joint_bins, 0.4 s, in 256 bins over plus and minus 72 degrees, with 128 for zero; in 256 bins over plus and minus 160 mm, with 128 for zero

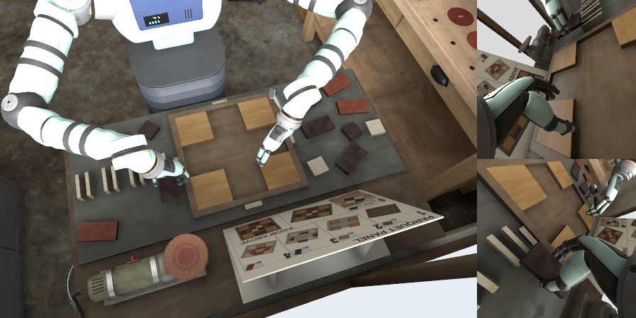R joints 72 47 -55 91 112 -91 -10, 529 -116 80, 10 -27 -96, 2 96 -26, 45, tips 12 8 104, 19 65 105, 5 65 105. L joints 71 69 -68 107 96 -52 18, 516 170 73, 0 0 -100, -64 77 0, 61, tips 13 -3 105, 20 -77 105, 5 -76 105. Torso joints 236. Base. Camera 846 -43 861, -39 15 -91, 29 96 3

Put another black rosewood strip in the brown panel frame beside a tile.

128 128 128 128 128 128 128 96 128 128 128 128 128 128 128 128 128 127 141 126 143 91 108 219 202 128 128 128 128 128 128 128 128 128 128 128 128 128
